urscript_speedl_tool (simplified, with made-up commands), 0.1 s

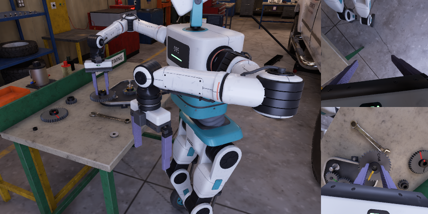R -308 504 1105, -1 100 0, -99 -1 -16, 42. L -34 468 567, 0 100 -1, 64 0 -77, 128. Base. Camera 605, -1 47 88, 100 1 0

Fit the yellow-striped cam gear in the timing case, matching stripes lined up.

right: speedl(in_tool([-0.204, -0.055, 0.002, -0.01, 0.00, 1.48]), a=5)
right: rq_move(191)
left: speedl(in_tool([0.000, 0.000, 0.000, 0.00, 0.00, 0.00]), a=5)
left: rq_move(0)
set_base([0.000, 0.000, 0.00])
